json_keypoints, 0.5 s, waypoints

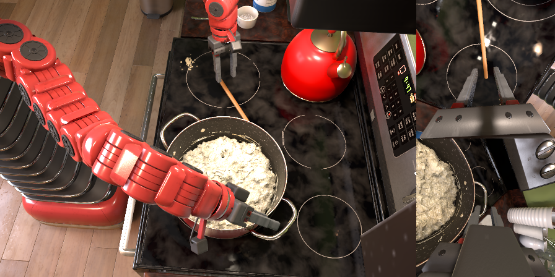R 787 -447 1087, 70 3 -71, 60 -56 57, 25. L 687 16 984, 9 -17 -98, -87 -50 0, 37. Camera 677 -659 1784, -3 49 -87, 100 7 0
{"right": {"points": [702.1, -451.2, 1172.5, 773.2, -435.0, 1074.6, 800.0, -459.9, 1100.2]}, "left": {"points": [676.2, 36.5, 1101.3, 662.3, 2.0, 983.7, 712.0, 30.5, 983.4]}}

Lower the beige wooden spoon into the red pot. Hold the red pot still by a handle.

{"right": {"points": [750.5, -449.9, 1123.0, 821.5, -434.4, 1024.9, 848.3, -459.4, 1050.5]}, "left": {"points": [677.5, 36.7, 1044.8, 663.6, 2.2, 927.2, 713.3, 30.7, 926.9]}}
